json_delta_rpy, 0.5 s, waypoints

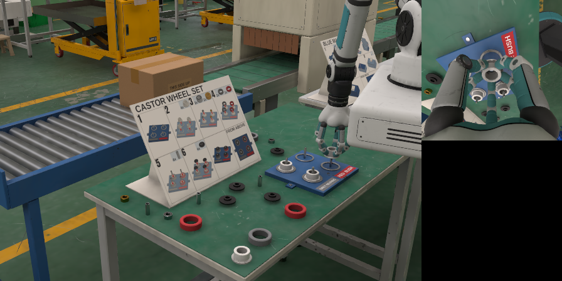R 308 -415 76, 0 0 -100, 0 100 0, 32, tips 0 -24 146, 22 -7 146, 14 19 146, -15 20 146, -23 -8 146. Base. Camera 20 1066 722, 40 -83 -39, -90 -44 1

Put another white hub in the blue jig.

{"arm": {"position": {"x": 0.2, "y": -0.4, "z": -33.5}, "rotation": {"roll": -0.1, "pitch": -0.1, "yaw": 0.0}, "grip": 0.11, "thumb": {"thumb_x": 0.0, "thumb_y": 7.0, "thumb_z": -3.0}, "index": {"index_x": -9.0, "index_y": 3.3, "index_z": -5.0}, "middle": {"middle_x": -6.4, "middle_y": -8.7, "middle_z": -4.9}, "ring": {"ring_x": 5.6, "ring_y": -9.2, "ring_z": -4.5}, "little": {"little_x": 10.1, "little_y": 2.6, "little_z": -5.0}}}
